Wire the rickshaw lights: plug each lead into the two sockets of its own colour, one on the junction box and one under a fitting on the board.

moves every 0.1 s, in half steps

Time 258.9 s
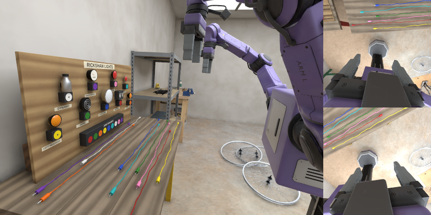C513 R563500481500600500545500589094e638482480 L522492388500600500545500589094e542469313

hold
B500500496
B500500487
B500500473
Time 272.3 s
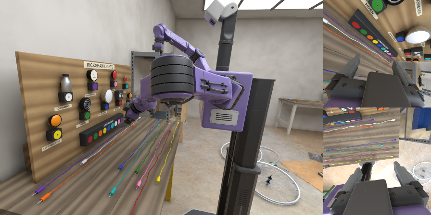C513 R491488542501600501516498599094e564469560 L450563445440556557507433574094e502506337

R488540513509466494500
R483554516511452492500e484518509
R481568518512440489500e480522512
R478580521514428487500e478528515
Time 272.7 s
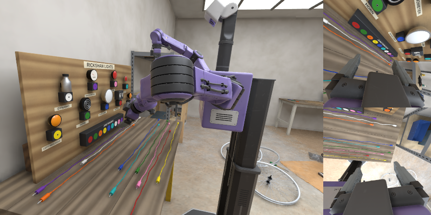C513 R488498544505600509485492598094e562471561 L450563445440556557507433574094e502506337

R478590521515418483500e476528515
R480600520516408478500e475532515
R482608520515398473500e475534517
R484616520512388469500e475540517
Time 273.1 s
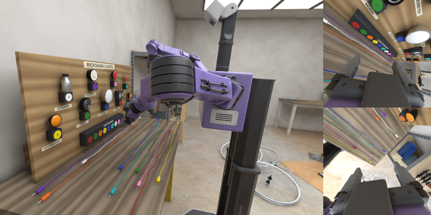C513 R485516548510597523431490572094e558477564 L450563445440556557507433574094e502506337

R487622515511380465500e477542519
R488624513509372464500e479546518
R489622508509366462500e481546518
R487614505510362459500e483544516
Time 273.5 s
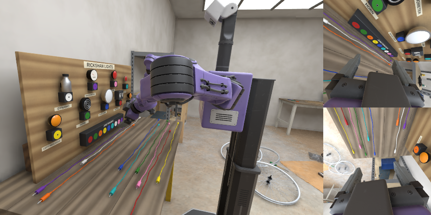C513 R482539551508593536400509500094e553485567 L450563445440556557507433574094e502506337

R481604498515358460500e485544515
R474594493517354462500e489542515
R469582486519352464500e493540514
R467572476524354465500e494536511
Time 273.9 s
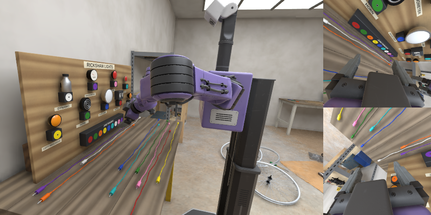C513 R478556549492588547443534426094e551492570 L450563445440556557507433574094e502506337

R467564468528356466500e496536511
R467556458531360469500e498534511
R470548451531366471500e500532510
R475540444534374475500e500528508
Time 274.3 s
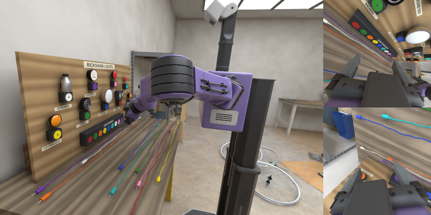C513 R472566542468583545524554419094e550498571 L450563445440556557507433574094e502506337

R480536441535384479500e502528510
R486530440533394483500e502528508
R491524443532404487500e503522505
R495520446529416490500e503518504
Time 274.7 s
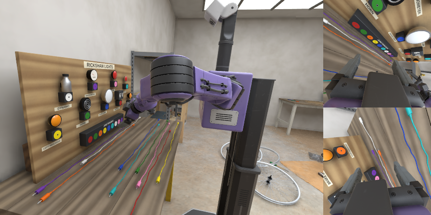C513 R469571531449579535570561464094e549503572 L450563445440556557507433574094e502506337

R498516451525428493500e505518505
R500512457522442496500e500518502
R500508467518456496500e503514505
R502506477512470498500
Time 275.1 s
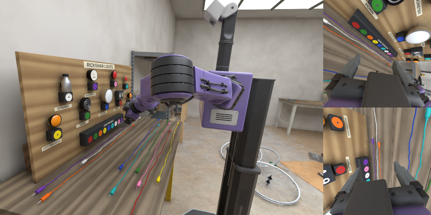C513 R469573524441576526579561499094e550506573 L450563445440556557507433574094e502506337

R501504485506482499500
hold
hold
hold
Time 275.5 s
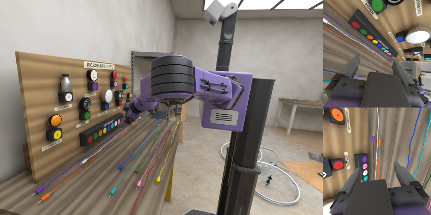C513 R469574522440576524579561504094e550506573 L450563445440556557507433574094e502506337

R486508513504500497460 L478514472494492499460
R475518525509500494460 L456526442489486498460
R464526534516500489460 L437536419483476497460
R462528536522500485472 L433540409479468496470e504500497
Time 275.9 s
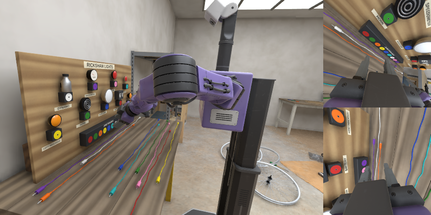C513 R465577527443577529582557508027e547506572 L442567435435560547499438578029e504506335

R463526538524500485500 L433542407476462495500
R463526538524498485500 L435542407475460495500
R463526540524498485500 L435538409475460495500
R463526540525498483500 L435538409473460495500
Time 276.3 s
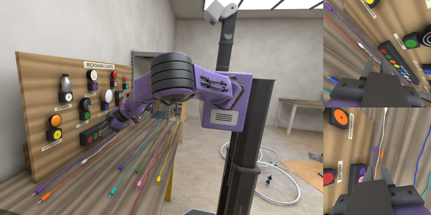C513 R458582534450577540587547517026e539505567 L430575419429568520477451584024e502505337

R463526538525500483500 L435538407473460495500
R463526538525500483500 L436538407473460495500e472496534
R462524536524498485500 L438538406475460495500
R465524538524498485500 L439538408475460495500
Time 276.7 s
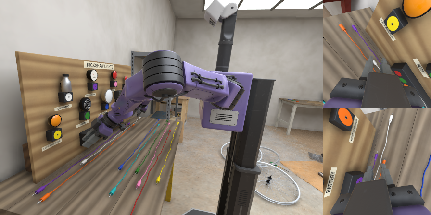C513 R451586541458575552591534524026e531504561 L419582402430571492455466583024e498504343

R465524538525498485500 L441536408475462495500
R465524538525500483500 L441536408473462495500
R463524538525500483500 L441536410473462495500
R460524536524498485500 L441536410473460495500
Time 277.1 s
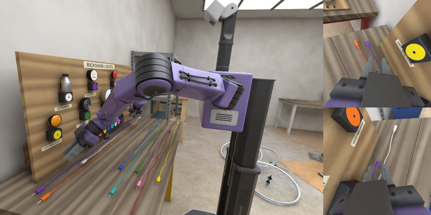C513 R445591548466570563594521528026e523506553 L408589385438569464435480574024e491505352

R464524536524498485500 L441534410475462497500e465540560
R466522533520498488500 L444532413477464496500
R471518528515498491500 L453530426483474497500
R476516521509500494500 L462524442489484498500
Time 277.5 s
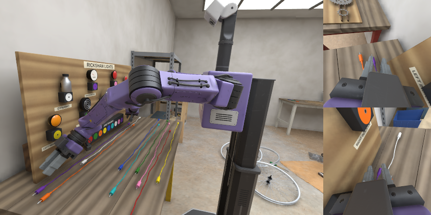C513 R438595553470565570595510531026e517511546 L398594370449565444421491561024e486512362

R484508513 L477514466
hold
hold
hold
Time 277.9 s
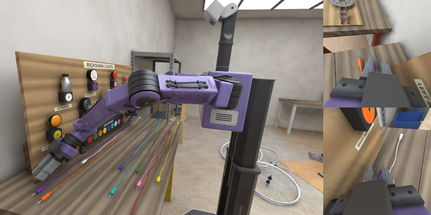C513 R437596555471564571595509531026e516513544 L396596367450564442420492560024e485515364

hold
R499524496499500504497 L500526502
R501548494498500509500 L501548504
R503558493498500509500 L501560506500502500500
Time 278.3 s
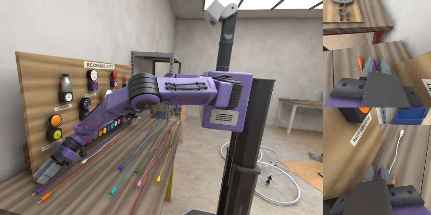C513 R437601554469564571594512531023e516515543 L396601368450564442420492560024e485517366

R501550496497500507500e500536498 L499550504
R502536500e500532500 L500538502
R504526499500500498500e499520496 L504526499500500498500
R511514504505500485500e493510487 L507512496495500493500
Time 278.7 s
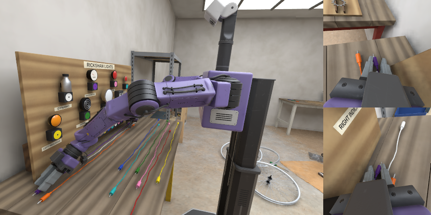C513 R438607554469564570594513530023e515521543 L396608368450564442421493561024e484522368

R517506505509500474500 L511504492489500486500
R515502505507500476500 L509502492
R509504502 L505504497495500493500
L502504500
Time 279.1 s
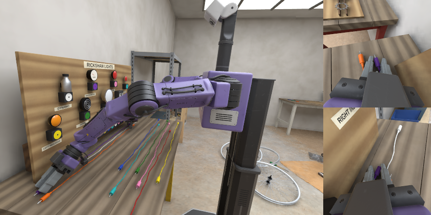C513 R440608554476564573595500531023e514521540 L398608367454564439421500561024e484523370

hold
hold
R500502500500500500477 L500502500500500500476
hold
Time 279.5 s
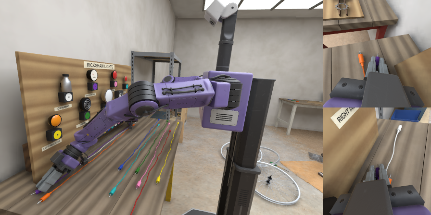C513 R440608554476564573595500531012e514521540 L398608367453564439421500561012e484523370

R500502502
R500502502
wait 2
R504490501 L508480498
R508476498500498500500 L518454496500502500500
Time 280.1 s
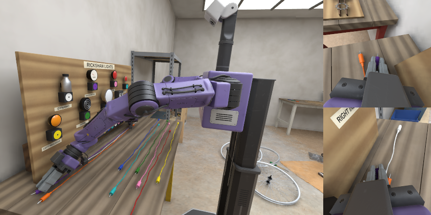C513 R440608554476564573595500531012e514520541 L398607367453564439421500561012e484520368

R513460495500490500500 L528420498500508500500
R516454491500484500500 L541400500500514500500
R517456484500476500500 L548388507500522500500
R516462480500472500500 L553384512500528500500e551414416
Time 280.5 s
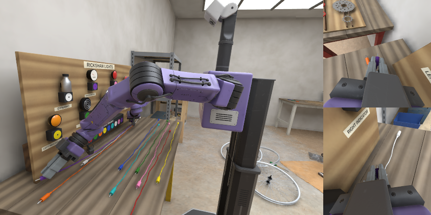C513 R442601553470564570592500539012e517513545 L404592368449564443426500567012e488508359

R514468477500470500500 L557386519500532500500
R515472475500470500500 L558388525500532500500
R516476470500470500500 L560390533500532500500
R516480468500470500500 L559392541498532500500
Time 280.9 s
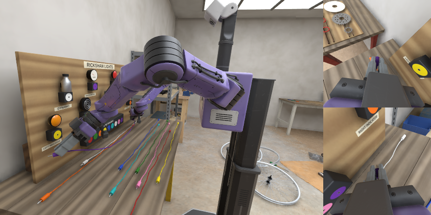C513 R445595548457564564583500556012e521506551 L414572372438564455441500581012e499495345

R516484466500470500500 L556396554498534500500
R516486466500470500500 L553402569498534500500e550468465
R517488462500470500500 L547410584500534500500
R517490462500470500500 L542418596500534500500
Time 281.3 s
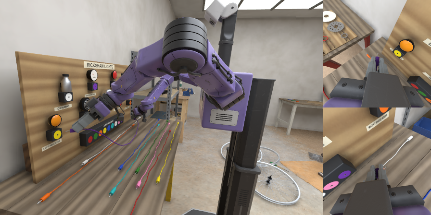C513 R448593542446564554571500570012e525502554 L424554383430564468459500591012e509488338

R516494460500470500500e520494520 L535428605500534500500
R516494460500470500500 L531436614500534500500
R514496458500470500500 L528442621500534500500
R514496458500470500500 L527448623500534500500
